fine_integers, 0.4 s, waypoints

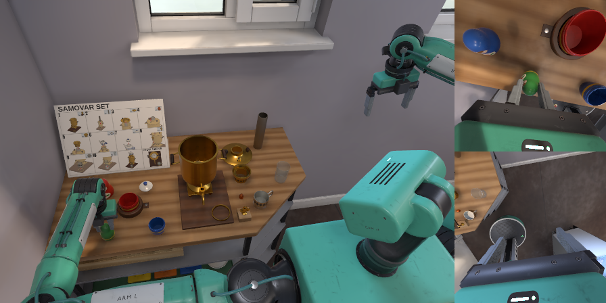R 472 -276 1270, -4 -18 -98, -2 -98 18, 110. L 448 636 866, 1 1 -100, 3 -100 -1, 32. Base. Camera -146 373 1786, 69 -17 -71, -19 -98 5
47232,-27634,126986,29635,-428,-614,11000,44826,63555,86571,-31299,-518,-99,3213,0,0,0

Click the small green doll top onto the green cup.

47369,-27373,127027,29622,-427,-623,11000,44853,62261,88430,-31381,-528,-70,2295,-9,11,1
